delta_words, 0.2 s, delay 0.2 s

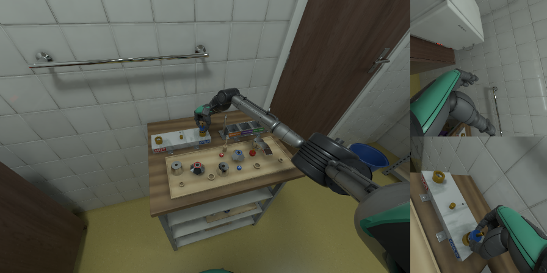R 0 471 559, 0 100 1, -75 -1 66, 12, tips 17 28 124, 16 65 125, 7 45 63, -10 43 56, -22 42 51. L -509 109 -19, 25 -17 95, 86 -41 -30, 96, tips 15 12 123, 21 -106 124, 4 -106 125, -13 -107 122, -28 -104 102. Base. Head -16 38. Camera 549, 2 69 72, 100 -3 0

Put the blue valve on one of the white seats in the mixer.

R right 2 down 5 away 1 close 12t500513496i502487496m500500500r500499500l500500500 L right 0 B500500500 E500500
